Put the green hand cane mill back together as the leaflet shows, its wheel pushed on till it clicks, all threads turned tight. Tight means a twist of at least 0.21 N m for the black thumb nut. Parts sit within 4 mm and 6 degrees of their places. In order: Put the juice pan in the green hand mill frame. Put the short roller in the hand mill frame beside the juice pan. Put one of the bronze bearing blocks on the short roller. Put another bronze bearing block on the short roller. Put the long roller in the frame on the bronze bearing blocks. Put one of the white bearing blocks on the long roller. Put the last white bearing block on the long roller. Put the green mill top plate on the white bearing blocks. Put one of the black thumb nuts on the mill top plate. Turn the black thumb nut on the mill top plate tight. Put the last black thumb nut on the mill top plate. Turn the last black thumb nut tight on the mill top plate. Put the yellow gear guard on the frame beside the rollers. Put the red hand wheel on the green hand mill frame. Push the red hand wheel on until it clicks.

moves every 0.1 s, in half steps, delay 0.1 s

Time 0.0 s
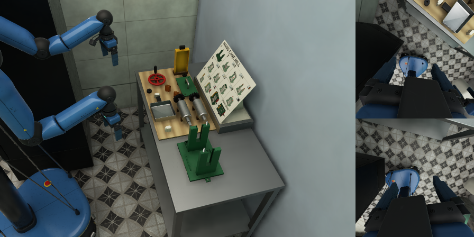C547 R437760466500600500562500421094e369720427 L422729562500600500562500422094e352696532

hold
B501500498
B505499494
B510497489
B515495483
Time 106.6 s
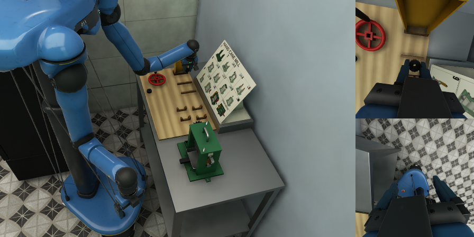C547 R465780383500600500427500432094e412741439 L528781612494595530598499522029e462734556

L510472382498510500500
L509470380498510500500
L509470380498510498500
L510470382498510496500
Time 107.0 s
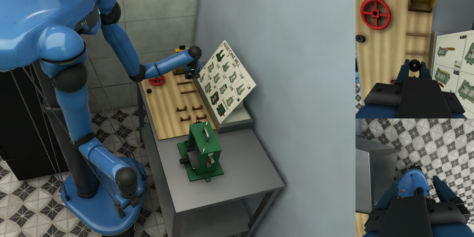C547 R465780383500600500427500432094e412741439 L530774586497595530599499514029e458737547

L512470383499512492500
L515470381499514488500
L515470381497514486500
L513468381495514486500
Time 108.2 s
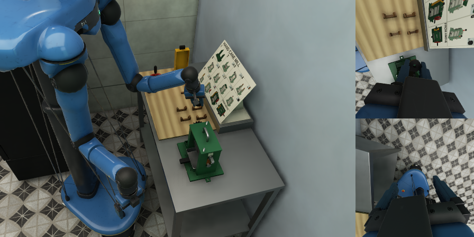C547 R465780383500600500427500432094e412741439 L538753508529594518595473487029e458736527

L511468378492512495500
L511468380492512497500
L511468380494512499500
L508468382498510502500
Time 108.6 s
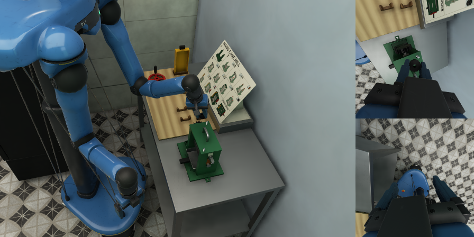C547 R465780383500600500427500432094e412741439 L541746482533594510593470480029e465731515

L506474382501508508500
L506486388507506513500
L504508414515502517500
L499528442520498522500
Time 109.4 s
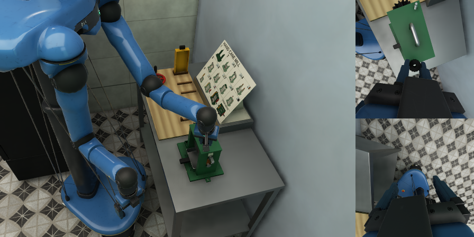C547 R465780383500600500427500432094e412741439 L542749445511596526597495475029e481706487

hold
hold
L500500502
hold
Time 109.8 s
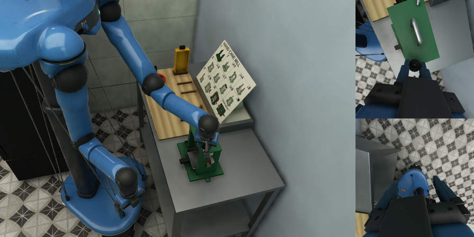C547 R465780383500600500427500432094e412741439 L542753445508595529597499475029e482703485

L500502500
L500504500
L498508500
L498510500
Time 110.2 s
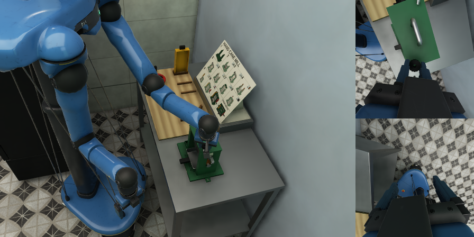C547 R465780383500600500427500432094e412741439 L542754445508595529597499475029e482703485

L498510500
L500510500498500500500
L500510502
L500508502
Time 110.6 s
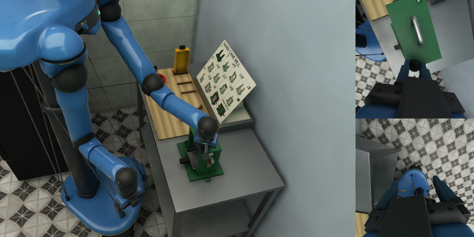C547 R465780383500600500427500432094e412741439 L542757445508595529597499475029e482704486

L500508500
L500510500
L500508500
L500500500
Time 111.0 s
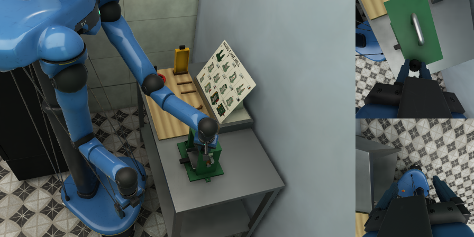C547 R465780383500600500427500432094e412741439 L542758445508595529597499475029e482704486

hold
hold
L500500500500500500500
hold
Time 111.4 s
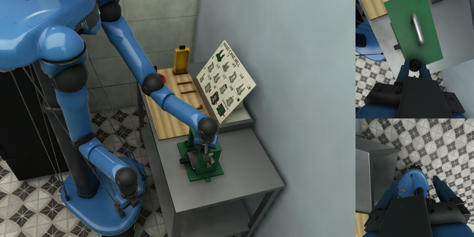C547 R465780383500600500427500432094e412741439 L542758445508595529597499475029e482704486

hold
L500500500500500500510
hold
hold
hold
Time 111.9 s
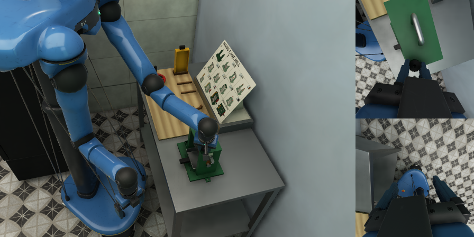C547 R465780383500600500427500432094e412741439 L542758445508595529597499475034e482704486

L500498498498500500500
L500500500490500503500
L500502502479500506500
L500504502473500508500
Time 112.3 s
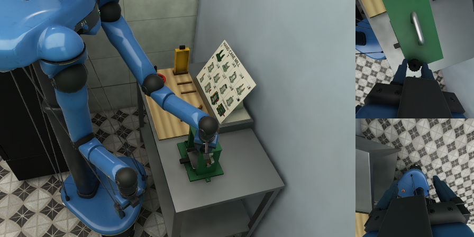C547 R465780383500600500427500432094e412741439 L542758445507597524597499475039e482705487

L500504502471500507500
L500504500473500508500
L500502500479498506500
L500500498488500505500
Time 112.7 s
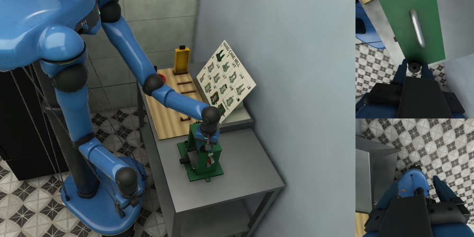C547 R465780383500600500427500432094e412741439 L542759445501600503597500476039e482711494

L500500500496500502500
hold
L498500500500500500461
hold
hold
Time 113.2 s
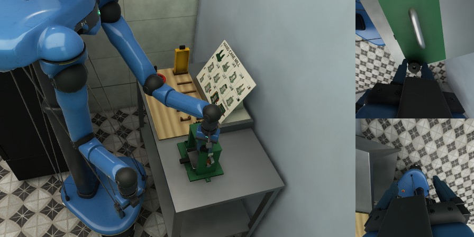C547 R465780383500600500427500432094e412741439 L542759445500600500597500476039e482712496

hold
hold
hold
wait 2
L500500500500546500500
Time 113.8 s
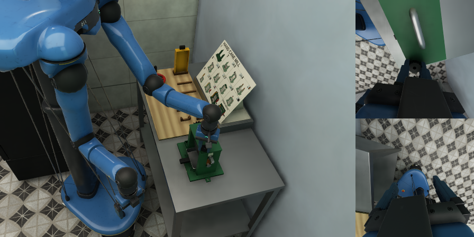C547 R465780383500600500427500432094e412741439 L542759445500600500597500476029e482712496

L500500500500590500500
L500500500500604500500
L502500500500606500500
L502500500500608500500
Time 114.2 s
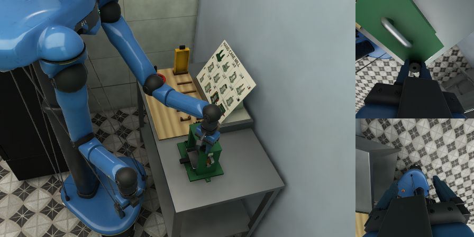C547 R465780383500600500427500432094e412741439 L542759445500600500571500430029e482712496

L502500500500608500500
L502500500500606500500
L502500498500606500500
L502500498500608500500
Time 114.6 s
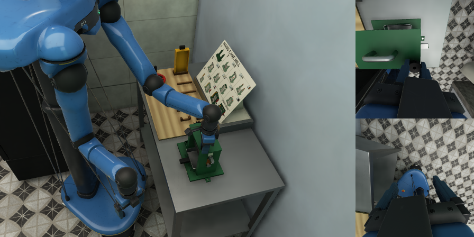C547 R465780383500600500427500432094e412741439 L542759445500600500497500400029e482712496

L502500498498608500500
L502500498498606500500
L502500498500606500500
L502500498498606500500
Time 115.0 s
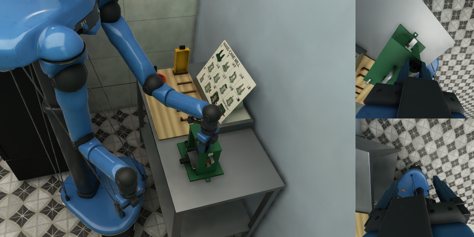C547 R465780383500600500427500432094e412741439 L542759445500600500425500434029e482712496

L500500498498606500500
L500500498500608500500
L500500498500608500500
L500500498500608502500
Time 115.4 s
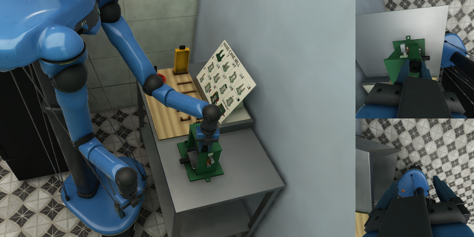C547 R465780383500600500427500432094e412741439 L542760445500600501400500509029e482712496

L500500498500608502500
L500500498500606502500
L500500498500606502500
L500500498500608502500
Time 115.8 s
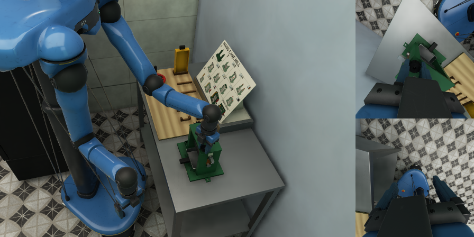C547 R465780383500600500427500432094e412741439 L542760445500600500439500579029e482712496

L500500498500608500500
L500500498500606500500
L500500500500600502510
L500500500500570500500
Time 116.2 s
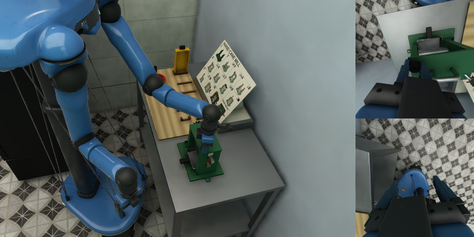C547 R465780383500600500427500432094e412741439 L542760445500600500516500599029e482712496

L500500500500534500500
L500500500500512500500
hold
hold
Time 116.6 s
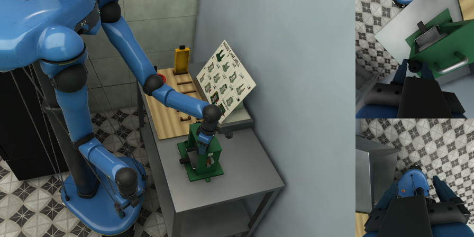C547 R465780383500600500427500432094e412741439 L542760445500600500548500588039e482713496

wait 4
L498498500
hold
hold
hold
L500500500500456500500
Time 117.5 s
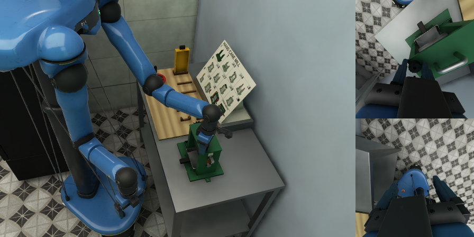C547 R465780383500600500427500432094e412741439 L542759445500600500548500588039e482713496

L500500500500408500500
L500500500500392500500
L500500502500392500500
L500500502500390500500
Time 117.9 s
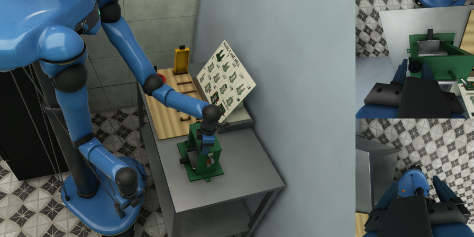C547 R465780383500600500427500432094e412741439 L542760445500600500485500599039e482713496

L500498500500390500500
L500498500500392500500
L498500500500392500500
L498500500500392500500
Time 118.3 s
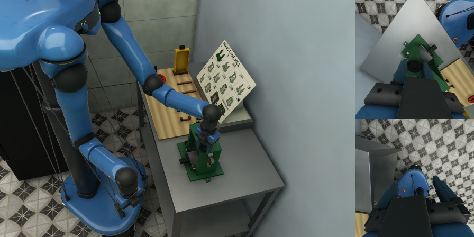C547 R465780383500600500427500432094e412741439 L542760445500600500417500555039e482713496

L500500500500390500500
L500498500500390500500
L500500500500392500500
L500500500500392500500
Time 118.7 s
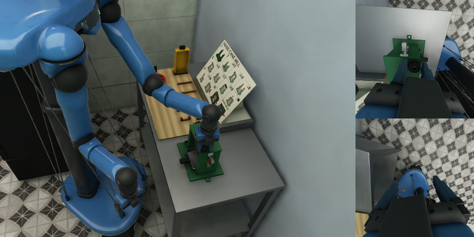C547 R465780383500600500427500432094e412741439 L542760445500600500403500475039e481713496

L500500500500390502500
L500498500500390502500
L500498500500392500500
L500500500500392500500
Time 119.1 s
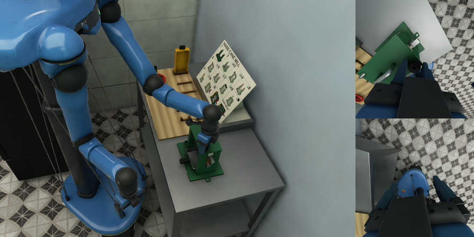C547 R465780383500600500427500432094e412741439 L542760445500600500453500411039e482712496

L498500502500390500500
L500500502500392500500
L500500500500392500500
L500500500500390500500
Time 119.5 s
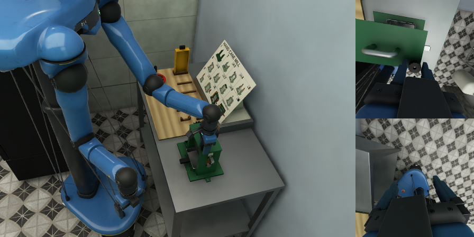C547 R465780383500600500427500432094e412741439 L542760445500600500534500406039e482713496

L500498500500390500500
L500500500500392500500
L500500500500398500461
L498500500500426500500
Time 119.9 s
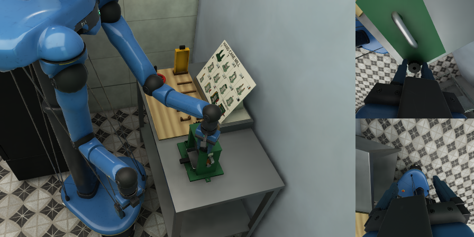C547 R465780383500600500427500432094e412741439 L542760445500600500592500461039e482713496

L498498500500458500500
L500498500500482500500
hold
hold
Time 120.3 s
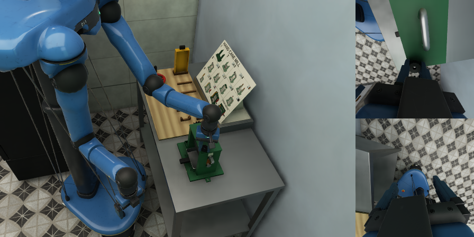C547 R465780383500600500427500432094e412741439 L542760445500600500599500489028e482713496

hold
hold
L500500500500544500500
L500500500500586500500
L500500500500600500500
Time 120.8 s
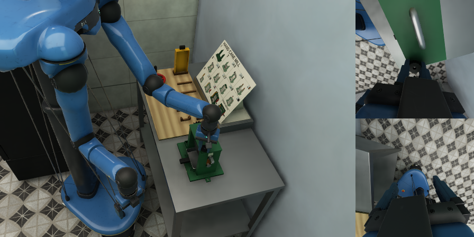C547 R465780383500600500427500432094e412741439 L542760445500600500594500467028e482713496

L500500500500600500500
L500500500500602500500
L500500500500602500500
L500500500500602500500
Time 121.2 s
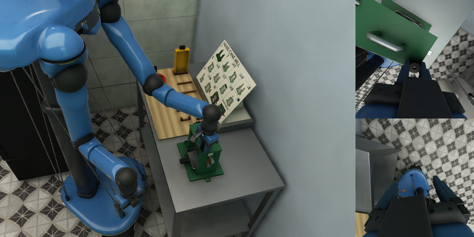C547 R465780383500600500427500432094e412741439 L542760445500600500544500410028e482713496

L500500500500602500500
L500500500500602500500
L500500500500602500500
L500500500500600500500
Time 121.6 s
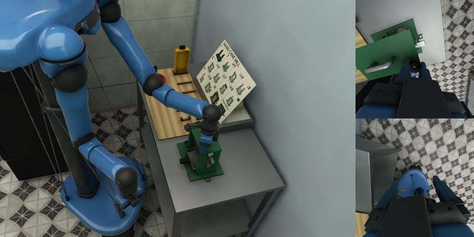C547 R465780383500600500427500432094e412741439 L542760445500600500469500405028e482712496

L500500500500600500500
L500500500500602500500
L500500500500602500500
L500500500500602500500
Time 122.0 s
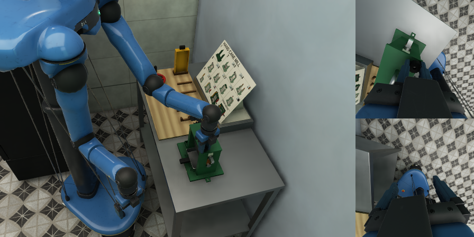C547 R465780383500600500427500432094e412741439 L542760445500600500411500454028e482713496

L500500500500602500500
L500500500500600500500
L500500500500602502500
L498500500500602502500
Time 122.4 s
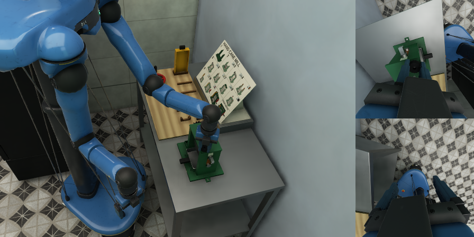C547 R465780383500600500427500432094e412741439 L542760445500600500404500529028e482713496

L498500500500600500500
L498500500500602500500
L498500500500602502500
L498500500500600502500
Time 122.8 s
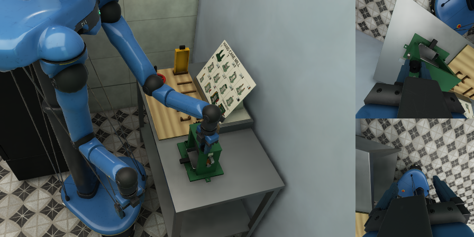C547 R465780383500600500427500432094e412741439 L542760445500600500452500588028e481713496

L498500500500602500500
L498500500500602500500
L498500500500596500511
L498500500500566500500
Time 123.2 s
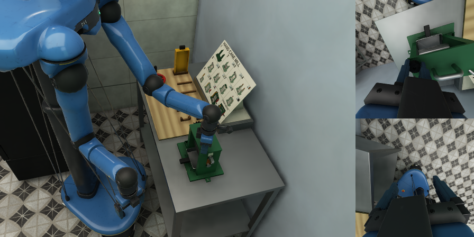C547 R465780383500600500427500432094e412741439 L542760445500600500527500596028e482713496

L498500500500532500500
L498500500500512500500
hold
L500498500
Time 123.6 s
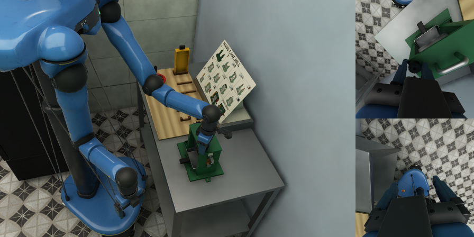C547 R465780383500600500427500432094e412741439 L541760445500600500549500587039e481713496

L502498500500500500500
hold
hold
hold
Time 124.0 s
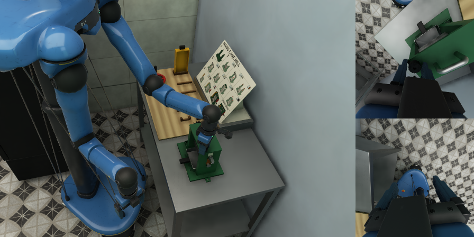C547 R465780383500600500427500432094e412741439 L542760445500600500549500587039e482713496

hold
L498500500500454500500
L498500500500408500500
L500500500500392500500
L500498502500390500500
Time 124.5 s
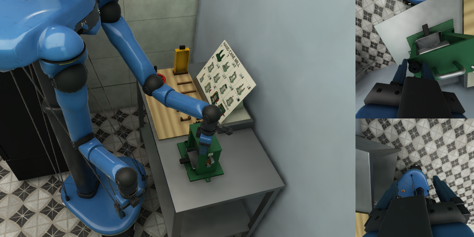C547 R465780383500600500427500432094e412741439 L541760445500600500516500599039e482713496

L500498502500390500500
L500500500500392500500
L500500500500392500500
L500500500500390500500
